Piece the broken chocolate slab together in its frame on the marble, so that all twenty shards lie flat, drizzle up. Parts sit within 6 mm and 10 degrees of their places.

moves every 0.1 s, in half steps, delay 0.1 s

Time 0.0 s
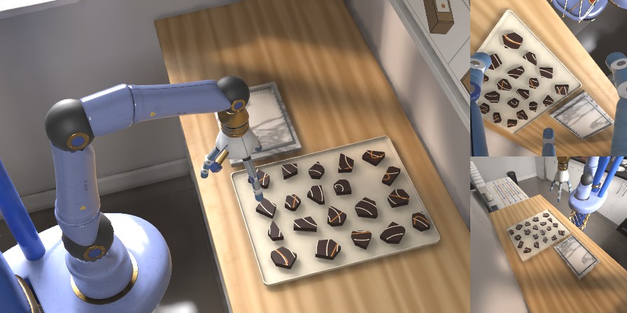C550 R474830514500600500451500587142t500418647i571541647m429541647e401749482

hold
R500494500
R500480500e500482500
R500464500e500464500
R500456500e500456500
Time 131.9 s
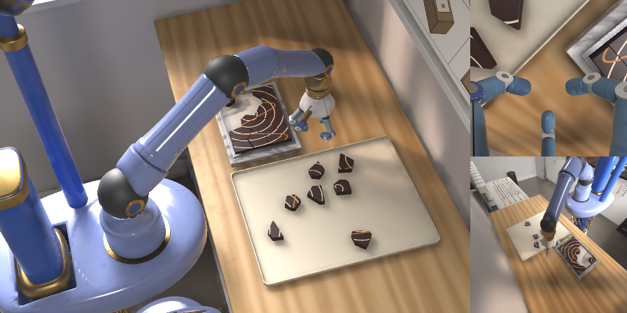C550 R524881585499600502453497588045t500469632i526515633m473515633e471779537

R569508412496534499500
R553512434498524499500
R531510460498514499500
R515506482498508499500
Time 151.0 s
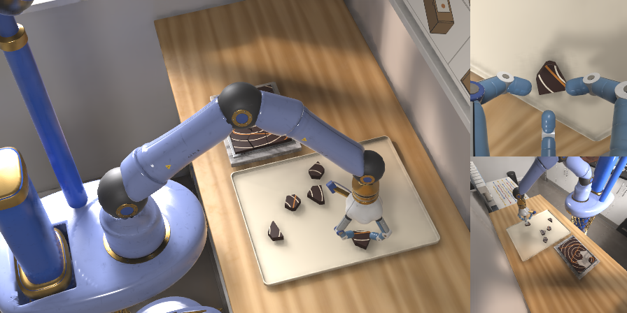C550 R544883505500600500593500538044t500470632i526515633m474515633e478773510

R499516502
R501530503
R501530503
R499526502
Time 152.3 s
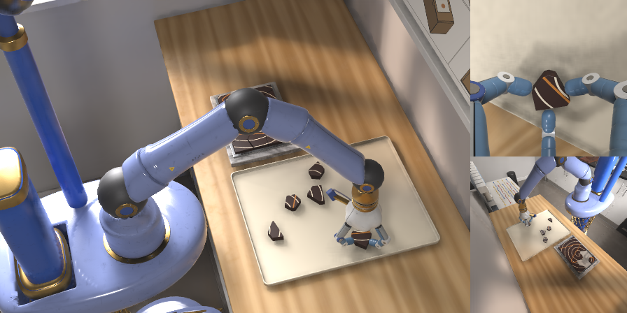C550 R545892506500600500593500538040t500471632i524514633m476514633e481778511

Rt500504500i495497500m504497500
Rt500499499i497498498m503498498
Rt500501498i495497497m505496497
R500496500
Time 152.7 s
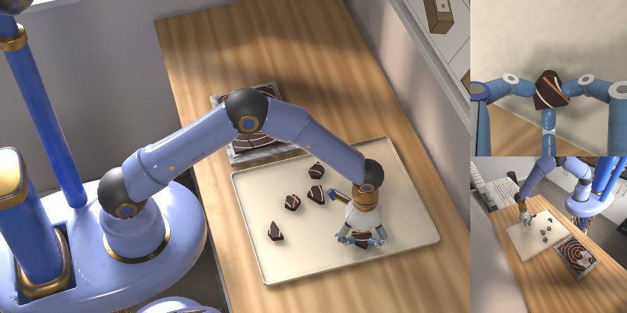C550 R545891506500600500593500538034t500474633i521512633m478513633e481778511

R500490500t500503498
R500478500t500504498m505497497
R500466500i495498497m506497496
R495462509500494500500t500505498i494497497m506496496
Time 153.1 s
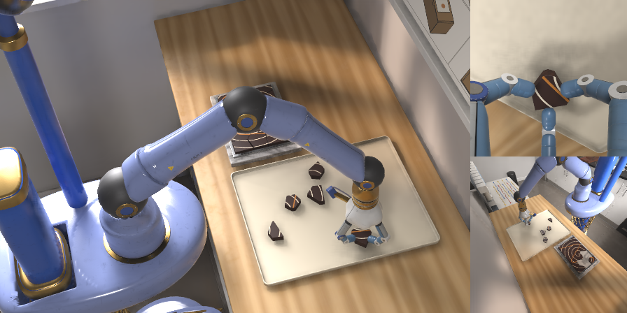C550 R545888506500600500593500538034t500474632i521512632m478513633e480776511

R485466525500482500500m507495496
R473472552500462500500t500506497i492496496m508495495
R455478586500440500500
R444486608500424500500
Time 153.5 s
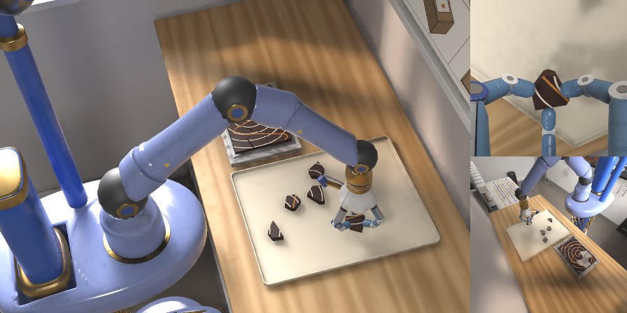C550 R540881514501600501582499557034t500474632i521512632m478513632e476770512

R442490613499420502500
R442496613499420502500
R442498613499418502500e472488539
R441498615499418502500
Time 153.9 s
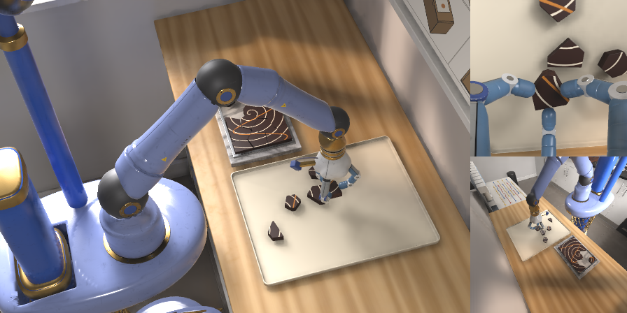C550 R527880539501600500534500594034t500474632i521512632m479513632e468764519

R441500615499420502500
R442500613501420503500
R442500613502420501500m508494495
R442500613502420501500
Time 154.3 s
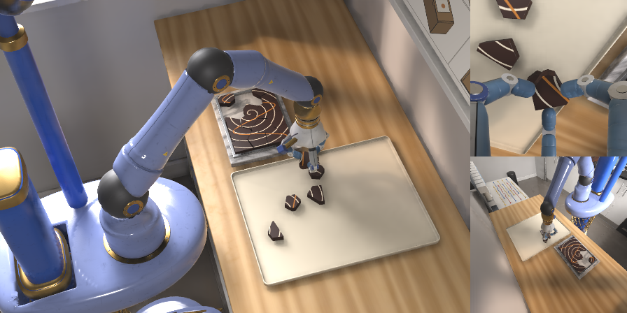C550 R513879564500600500473500596034t500474632i521512632m479513632e463763527

R440500613500420500500
R442500611500420500500
R442500613501420503500
R442500613502420501500
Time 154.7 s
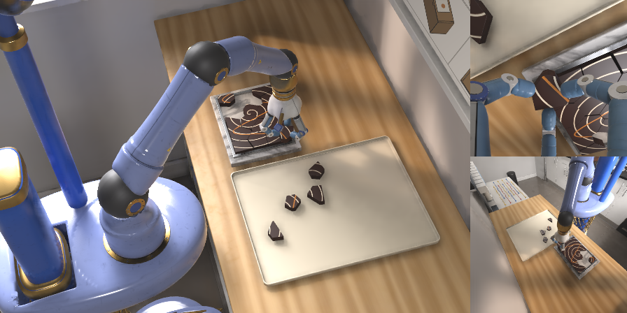C550 R499879589500600500422500562034t500474632i521512632m478513632e461767536

R442502613502420501500
R440502613502420501500
R442504613502420501500e484550560
R450504597502434501500
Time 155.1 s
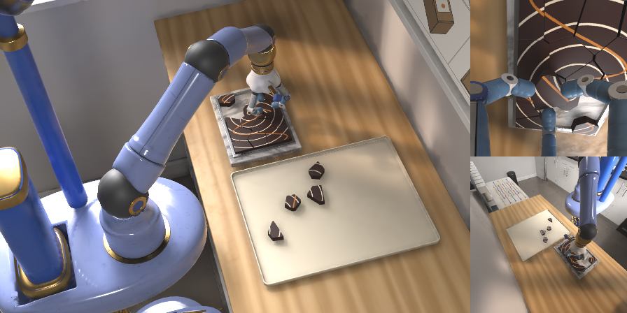C550 R486880613499600499400499505034t500474632i521512632m479513632e460776546

R465504564503456499500t500507497i493495496m507493496
R484504533503476499500
R494502513502490501500
hold
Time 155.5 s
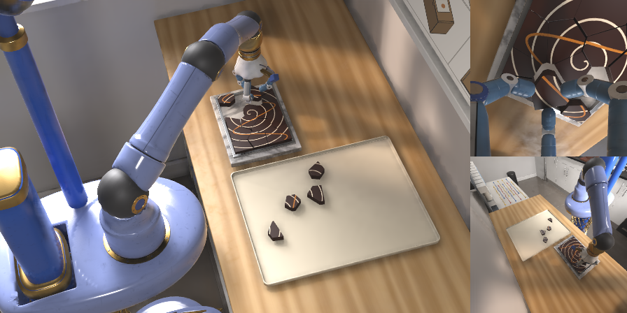C550 R479881626499600500403499475034t500474633i521512632m478512633e457784555

hold
hold
hold
R501506498498500499500
R499514497
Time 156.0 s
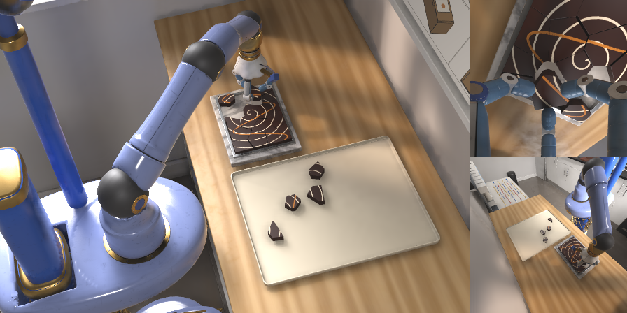C550 R479881626499600500403499475034t500474633i521512632m478512633e457784555

R499518497498500499500
R499518497
R500518500
R500518500
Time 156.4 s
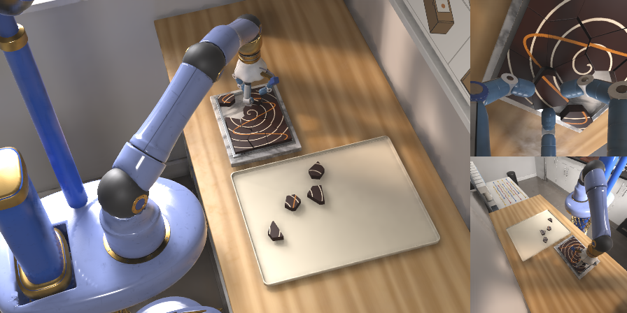C550 R479885625499600499403499475034t500474633i521512632m478512633e457786557

R503512499
hold
R504500499
R505498498
